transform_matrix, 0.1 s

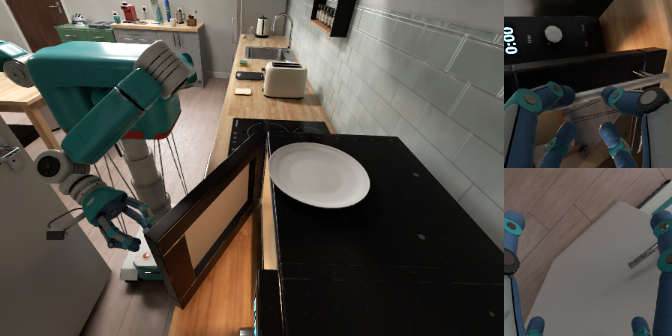R 326 -600 1258, 0 0 -100, 0 100 0, 126, tips 0 -73 123, 72 0 123, 0 72 123, -72 0 123. L 608 309 1104, 44 79 -43, 46 -61 -64, 34, tips 0 24 123, 24 0 123, 0 -24 123, -24 0 123. Camera 871 514 1510, -77 2 -64, -1 100 4
right matrix: -1.000 0.001 -0.001 0.326 0.001 1.000 0.000 -0.600 0.001 0.000 -1.000 1.258; gripper: 0.126; thumb: 0.000 -0.073 0.123; index: 0.072 0.000 0.123; middle: 0.000 0.072 0.123; ring: -0.072 0.000 0.123
left matrix: 0.771 0.463 0.438 0.608 -0.080 -0.612 0.787 0.309 0.632 -0.641 -0.435 1.104; gripper: 0.034; thumb: 0.000 0.024 0.123; index: 0.024 0.000 0.123; middle: 0.000 -0.024 0.123; ring: -0.024 0.000 0.123

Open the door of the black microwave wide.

right matrix: -1.000 0.001 0.000 0.326 0.001 1.000 0.000 -0.600 0.000 0.000 -1.000 1.258
left matrix: 0.794 0.433 0.427 0.598 -0.042 -0.661 0.749 0.300 0.607 -0.613 -0.506 1.140; middle: 0.000 -0.023 0.123
